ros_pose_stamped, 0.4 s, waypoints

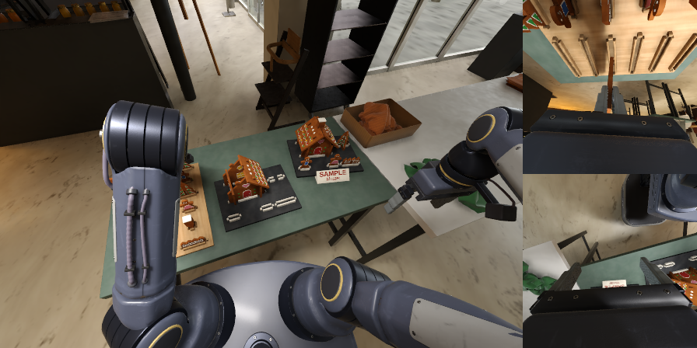R 215 -394 1119, 0 0 -100, 0 100 0, 110. L 482 332 970, -6 57 -82, -100 -5 4, 8. Base. Camera 45 -9 1538, 59 -7 -81, -12 -99 0
right_pose: {position: {x: 0.2147, y: -0.3939, z: 1.1188}, orientation: {x: 0.000, y: -1.000, z: -0.001, w: 0.001}}
right_gripper: {position: 0.1100}
left_pose: {position: {x: 0.4815, y: 0.3318, z: 0.9704}, orientation: {x: -0.685, y: 0.663, z: 0.232, w: 0.195}}
left_gripper: {position: 0.0076}
base: {forward: 0.0000, left: 0.0000, turn_left: 0.000}

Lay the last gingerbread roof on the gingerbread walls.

right_pose: {position: {x: 0.2140, y: -0.3934, z: 1.1191}, orientation: {x: 0.000, y: -1.000, z: 0.000, w: 0.001}}
left_pose: {position: {x: 0.4788, y: 0.3089, z: 1.0139}, orientation: {x: -0.579, y: 0.750, z: 0.243, w: 0.208}}
left_gripper: {position: 0.0004}
base: {forward: 0.0004, left: -0.0007, turn_left: 0.000}
